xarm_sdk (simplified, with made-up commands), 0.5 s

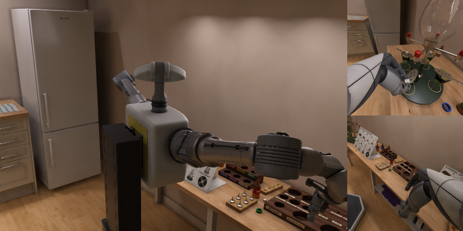R 433 -470 1132, -18 24 -95, 82 57 -1, 20, tips 16 26 122, 17 76 124, 7 47 80, -11 43 71. L 360 767 976, 60 9 -80, 25 -97 7, 4, tips 16 -36 134, 17 -62 135, 7 -49 68, -11 -47 60. Base. Camera -439 -1061 1782, 44 84 -30, 89 -46 3
right.set_servo_cartesian([432.6, -470.0, 1132.0, -179.4, -17.5, 124.5])
right.set_gripper_position(161)
right.move_thumb(15.6, 25.6, 122.5)
right.move_index(17.0, 76.2, 123.9)
right.move_middle(7.0, 46.7, 80.5)
right.move_ring(-10.6, 43.2, 71.0)
left.set_servo_cartesian([359.8, 767.3, 975.9, 174.7, -36.9, 17.6])
left.set_gripper_position(30)
left.move_thumb(16.1, -35.7, 133.9)
left.move_index(17.2, -62.1, 135.1)
left.move_middle(7.0, -48.9, 67.5)
left.move_ring(-10.7, -46.6, 59.7)
base.move(0.0, 0.0, 0.0)

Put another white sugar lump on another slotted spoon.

right.set_servo_cartesian([433.3, -469.2, 1132.0, -179.4, -17.5, 124.5])
right.set_gripper_position(162)
right.move_thumb(16.0, 25.5, 122.5)
right.move_index(16.9, 76.2, 123.9)
right.move_middle(7.1, 46.7, 79.7)
left.set_servo_cartesian([386.2, 814.5, 958.7, 174.9, -36.9, 15.2])
left.set_gripper_position(0)
left.move_thumb(17.2, -45.7, 131.6)
left.move_index(19.1, -52.5, 131.2)
left.move_middle(6.9, -48.8, 68.1)
left.move_ring(-10.7, -46.7, 59.6)
base.move(0.0, -0.2, 0.0)
